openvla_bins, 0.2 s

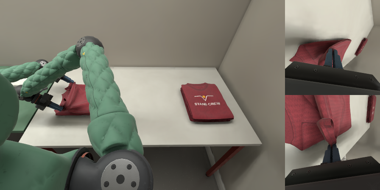R -516 86 932, 71 48 51, 70 -53 -47, 4. L -530 -97 1111, 71 48 52, 70 -53 -47, 4. Base. Camera 1625, 2 -70 -72

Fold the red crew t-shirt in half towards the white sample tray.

118 140 140 127 131 123 0 118 140 140 128 132 123 0 128 128 128
